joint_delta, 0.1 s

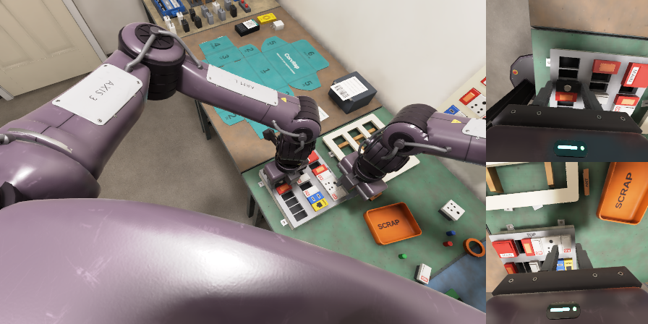R joints 93 40 -123 105 -59 -5 17, 426 -189 89, -1 1 -100, -71 -70 0, 33. L joints 79 8 -111 87 -67 -10 33, 411 -8 59, 0 0 -100, 70 -71 0, 56. Torso joints 841. Base. Camera 117 18 712, 44 14 -89, 30 -95 0

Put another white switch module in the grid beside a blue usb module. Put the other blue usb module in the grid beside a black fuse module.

R504501503505493500509500 L504502503505496501503500 B500500500
